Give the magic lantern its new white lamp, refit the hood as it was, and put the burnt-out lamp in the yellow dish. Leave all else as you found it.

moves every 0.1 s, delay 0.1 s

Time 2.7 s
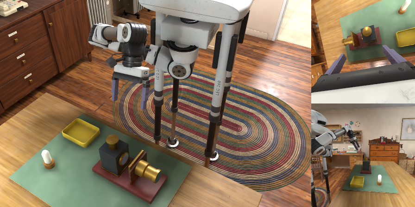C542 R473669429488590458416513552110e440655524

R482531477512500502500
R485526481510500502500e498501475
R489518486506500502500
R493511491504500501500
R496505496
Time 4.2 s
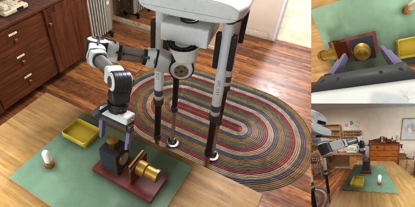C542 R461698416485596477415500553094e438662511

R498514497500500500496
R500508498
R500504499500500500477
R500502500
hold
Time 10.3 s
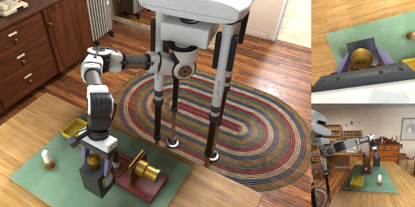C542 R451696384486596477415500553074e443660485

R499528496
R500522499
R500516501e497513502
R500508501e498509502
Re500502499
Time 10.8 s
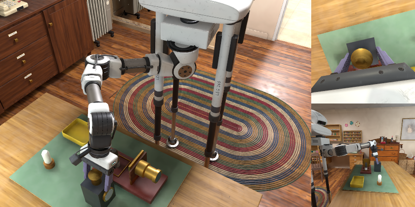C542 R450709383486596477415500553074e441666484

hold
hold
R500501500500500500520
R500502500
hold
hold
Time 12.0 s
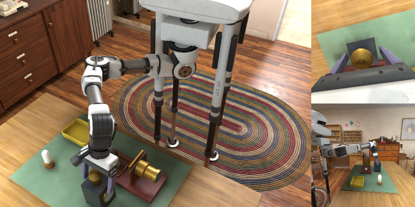C542 R451707383486596477415500553094e442665485

R505468509500501500497
R507464512500505498500
R507467515500512496500
R507478520501525493500
R508490525501537489482
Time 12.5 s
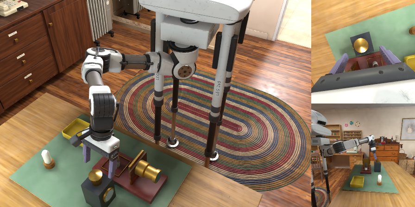C542 R454691390486597478423504564091e442656488

R508498528502545488500
R508501529503549488488
R509502529504551489500
R508503529505551491492e499494515
R508506527505551493500e499494514
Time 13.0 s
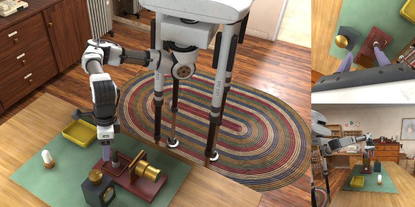C542 R458690403494599490492510599064e442653495

R507510523504551494494
R504515516503547496500
R503518510503540497500
R502516506502529499500
R500511502500518500500
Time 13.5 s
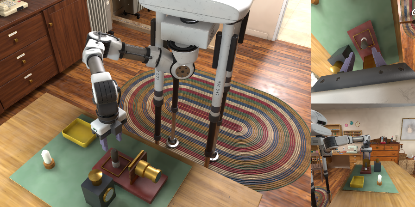C542 R461697414500600500576500565050e442650502

R500506500500509500500
R500502500
hold
hold
R500504500500500500497
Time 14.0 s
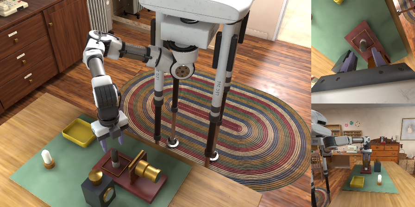C542 R461699415500600500583500556050e442650503

R500510500500501500493
R500517500
R500522500500501500489
R501525500500502500500e495516500
R500525500500502500500e496514499
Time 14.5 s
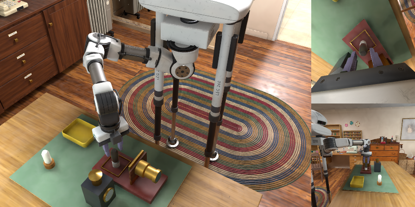C542 R461709415500600500584500554039e440654503

R500519500e497510501
R500513500500501500497e498506501
R500507500
R500503500500500500484
R500502500
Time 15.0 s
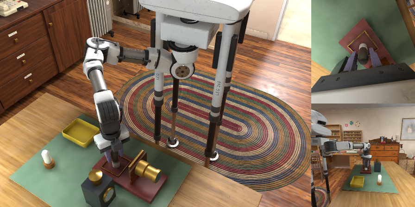C542 R461715415500600500585500552026e439657503

R500502500
hold
R500502500500500500493
R500502500500500500504
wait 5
R500501500500475500500
R500500500500450499500
R500500500500441499500
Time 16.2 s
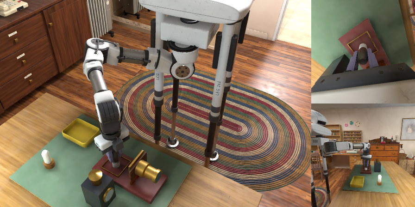C542 R461715415500600500562500579026e439659502

R500500500500440499500
R500499500500441499500
R500499500500441499500
R500499500500441499500e498514497
R500498500501441499500
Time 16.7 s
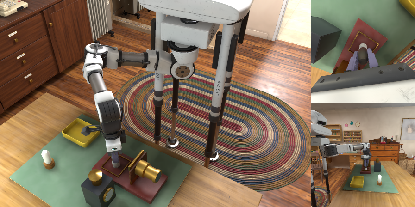C542 R461715415499600499457500590026e438665502

R500498500501441499500
R500498500501441499500
R500498500501441499500
R500498500501441499500
R500498500501441499500e500502498
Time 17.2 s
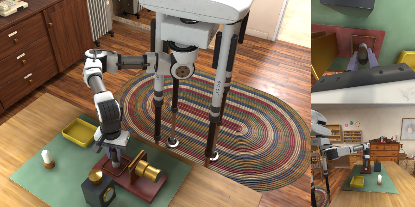C542 R461715415500600499401500512026e437669502

R500498500501441499500e501493499
R500498500501440499500
R500498500501440499500
R500498500501441499500
R501498500501441499500e501495498
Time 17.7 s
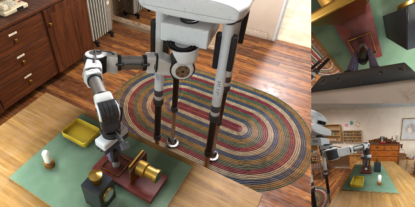C542 R461715415500600499455499411026e437671501

R500498500501441499500e501490501
R500498500501441499500
R500498500501441500500
R501498500501441500500
R501498500501441499500e500499499
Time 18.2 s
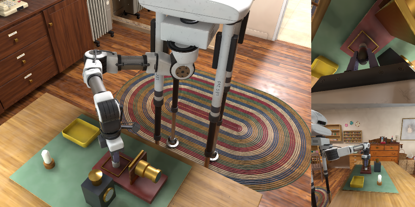C542 R461715415500600499560500420026e437671501

R500498500501441499500e501491500
R500498500501441500500
R500498500501445500500
R500498500501465500500
R500498500501487500500
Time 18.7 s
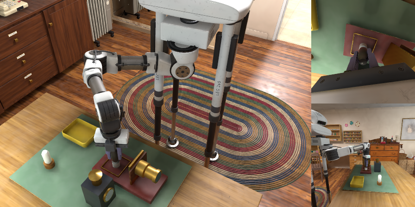C542 R461715415500600499600500503026e437671501

hold
hold
R500500500501502500510
R500501500501507500509
R500502500501526500500
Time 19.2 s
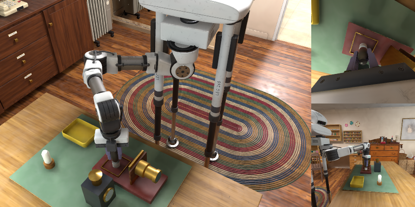C542 R461715415500600499600500501026e437671501

R500502500501547500500
R500501500500557500500
R500500501500558501500
R500500501500558500500
R500500500500558500500
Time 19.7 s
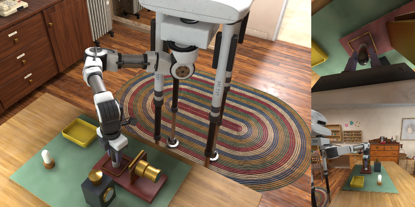C542 R461715415500600500555500417035e437666502

R500500500500557500500
R501500500500557500500
R500500500500558501500
R500500500500558501500
R500500500500558500500
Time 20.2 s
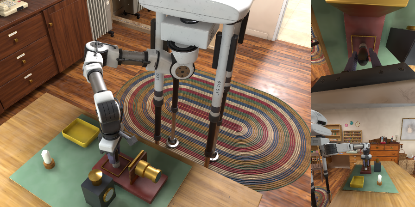C542 R461715415500600500462500408035e438661502

R500500500500558500500
R500499500500558500500
R500500500500558501500
R500500501500558501500
R500500500500557500500e504488501
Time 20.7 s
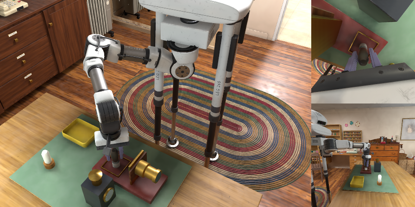C542 R461715415500600500400500502035e441652503

R500500500500557500500e500500501
R500499500500558501500
R500500500500558501500e499502500
R500500500500558501500e498505500
R500501500500558500500
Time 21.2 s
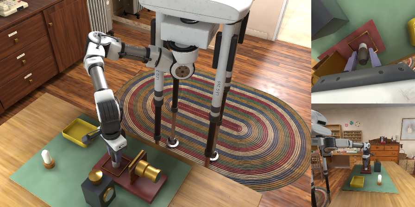C542 R461715415500600500455500589035e441652503

R500500500500554500487e499503501
R500499500500535500500
R500500500500511500500
R500500500500479500500
R500500500500453500500
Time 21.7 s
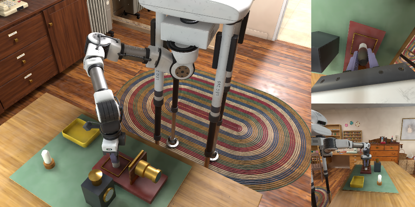C542 R461715415500600500492500600026e440653503

R500500500500442500494
R500499500500441500500e496516498
R500499500500441500500
R500499500500440499500
R500499500500440499500
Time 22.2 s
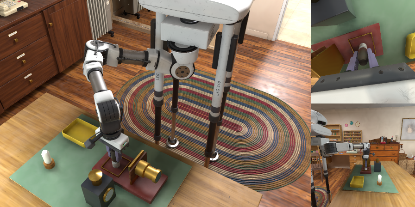C542 R461715415500600500408500538026e438661502

R500498499500441499500
R500498499500441499500
R500498499500440499500
R501498499500440499500
R501498500501441499500
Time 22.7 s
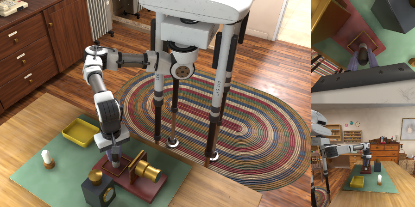C542 R461715415499600500425499434026e437667502

R501498500501441499500
R501498500501440499500
R501498500501440499500
R501498500501440499500e501494499
R501498500501441499500
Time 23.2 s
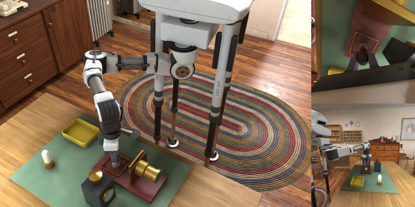C542 R461715415499600499527499404026e437669502

R501498500501441499500
R501498500501440499500
R501498500501440499500
R501498500501441500500
R501498500501445500500
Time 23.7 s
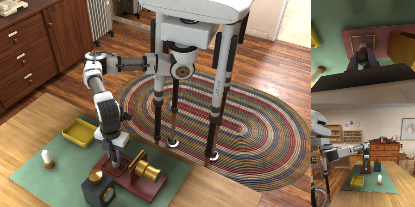C542 R461715415500600499598500481026e437673501

R500498500501465500500
R500498500501487500500
hold
hold
R500499500501502500510
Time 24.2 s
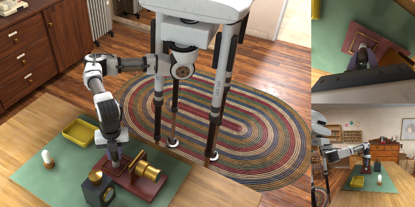C542 R461715415500600499599500513026e437674501

R500499500501507500509
R500500500501527500500
R500500500501548500500
R500500500501558500500
R500500500501559500500
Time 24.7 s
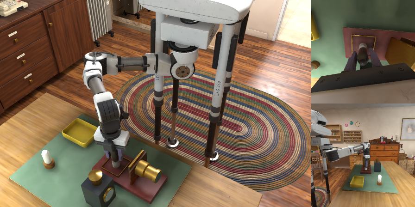C542 R461715415500600500589500454035e437671501

R500500501500559501500
R500500501500559501500
R500499500500558500500
R500500500500558500500
R500500500500559500500
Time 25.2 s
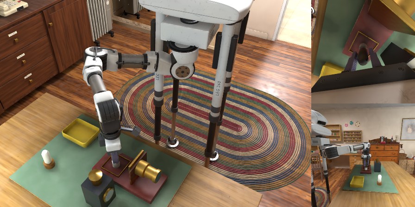C542 R461715415500600500499500400035e438666502

R500500500500559500500
R500500500500559501500
R500500500500559501500
R500500500500559501500e502490501
R500500500500558500500
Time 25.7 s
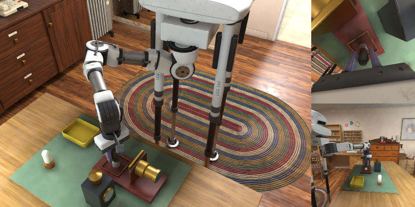C542 R461715415500600500410500456035e439659502

R500500500500558500500
R500500500500559501500
R500500501500559501500
R500500501500559501500
R500499500500559501500e502493501
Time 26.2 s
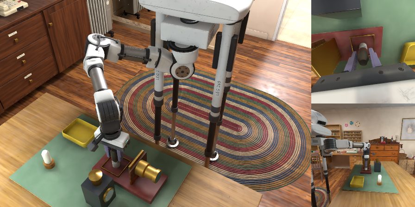C542 R461715415500600500420500561035e441652503

R500500500500559500500e499503500
R500500499500558500500
R500500500500555501487e501496500
R500499500500536501500
R500500500500511500500
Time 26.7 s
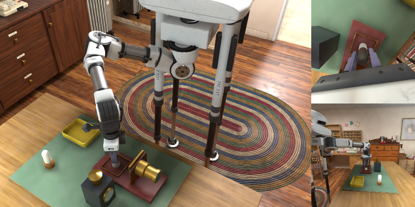C542 R461715415500600500501500600035e441651503

R500500500500479500500
R500500500500453499500
R500500500500442499500
R500500500500441500500
R500500500500441499494
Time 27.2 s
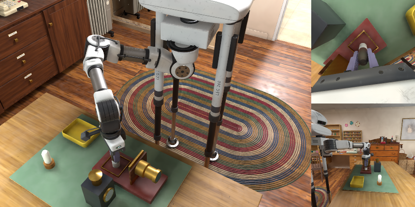C542 R461715415500600500433500574026e440656503

R500499500500440499500e496517499
R500499500500440499500
R500499500500441499500
R500499500500441499500
R501498500500440499500
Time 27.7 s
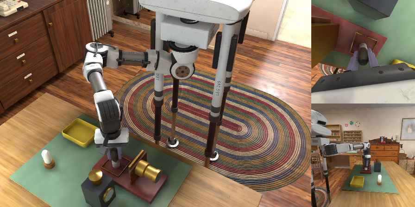C542 R461714415499600500401499484026e438662502

R501498500500440499500
R500498500501441499500
R500498500501441499500
R500498500501440499500
R500498500501440499500
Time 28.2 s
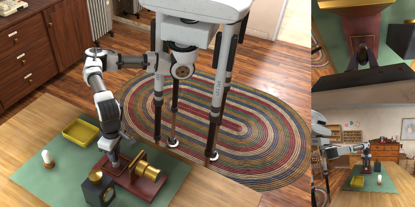C542 R461714415499600499483499401026e437669501

R500499500501441499500e501496498
R500499500501441499500
R500499500501441499500
R500498500501440499500
R500498500501440499500
